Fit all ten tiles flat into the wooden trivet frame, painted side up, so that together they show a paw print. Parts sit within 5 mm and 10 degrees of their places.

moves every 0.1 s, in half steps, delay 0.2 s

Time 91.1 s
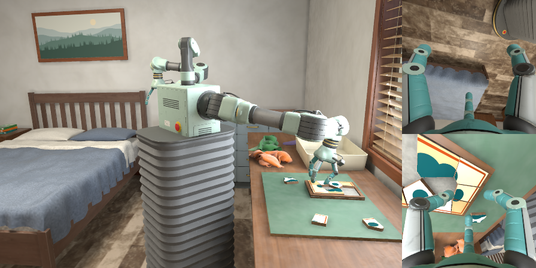C513 R623625565475597506405474520064t500460647i535520647m465520647e593555508 L432562744500600500556500417142t500582647i571459647m429459647e498515727

R473490424507458489500
R463494392511440484500t500499500
R457500370511428482500
R452502363512424480500
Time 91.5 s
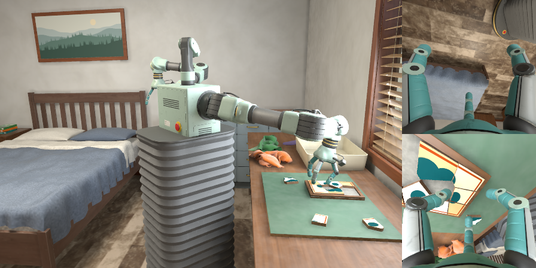C513 R621624560477597505403476510074t500455647i539522647m461522647e590554504 L432562745500600500556500417142t500582647i571459647m429459647e498515727

R452504363509422482500
R451506362507422481500e400456425
R452508363505420483500
R452510363503420482500
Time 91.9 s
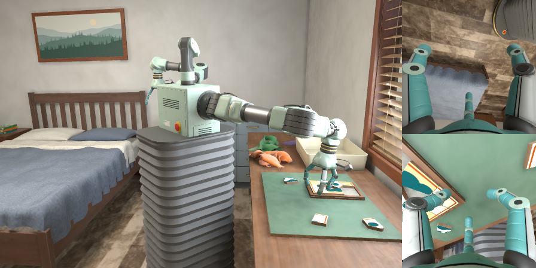C513 R615625538486599504406487468075t500454647i539523647m461522647e575546489 L432562744500600500556500417142t500582647i571459647m429459647e498515727

R453512367502422484500
R455512376500428485500
R465514401499442489500
R475512431498460491500e460486487
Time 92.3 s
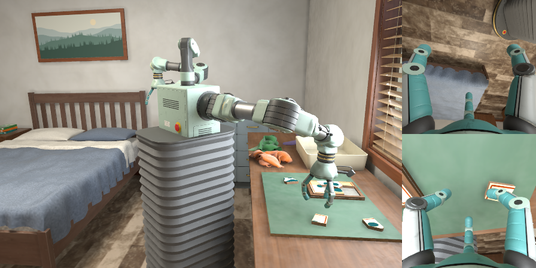C513 R608627516495600501429497430075t500455647i539523647m461522647e558539478 L432562744500600500556500417142t500582647i571459647m429459647e498515727

R487510463499478496500e477500492
Re489506495
hold
hold
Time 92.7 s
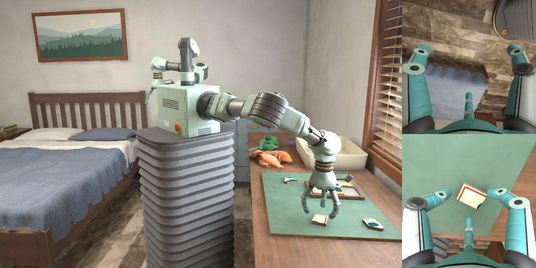C513 R604629502500600500451500413075t500455647i539523647m461522647e549535475 L432562744500600500556500417142t500582647i571459647m429459647e498515727

hold
hold
R498516499t500505500i496498500m505498500
R500532500
R500538500t500505500i496498500m505498500
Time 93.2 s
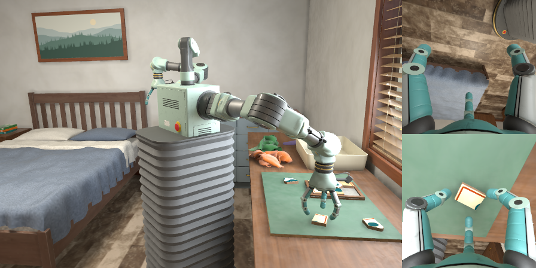C513 R603630501500600500451500413075t500455647i539523647m461522647e548535475 L432562744500600500556500417142t500582647i571459647m429459647e498515727

R500528500t500505500i496497500m505497500
Rt500505500i496497500m505497500
Rt500505500i496497500m505497500
Rt500505500i495498500m505497500
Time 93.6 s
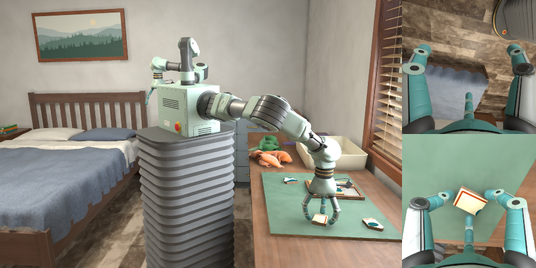C513 R604635501500600500451500413064t500461647i535520647m466520647e551537475 L432562744500600500556500417142t500582647i571459647m429459647e498515727

Rt500505500i495498500m505497500
Rt500502500i495498500m505497499
R498498499t500503499i496498499
Rt500506498i492495497m509495497
